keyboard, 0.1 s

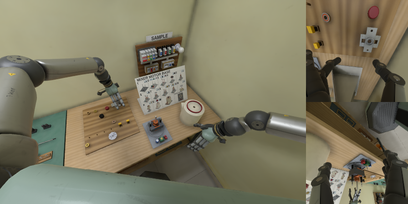R 244 623 242, -44 88 17, -36 -1 -93, 126, tips 0 -75 145, 23 74 147, 0 74 147, -23 74 146. L -268 623 538, 16 99 4, -43 4 90, 80, tips 0 49 145, 23 -102 129, 0 -48 147, -23 -100 131. Base. Head 7 51. Camera 1570, 0 78 63, 100 0 0

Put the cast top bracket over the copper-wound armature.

L> a12 f11 w6 i1 l1
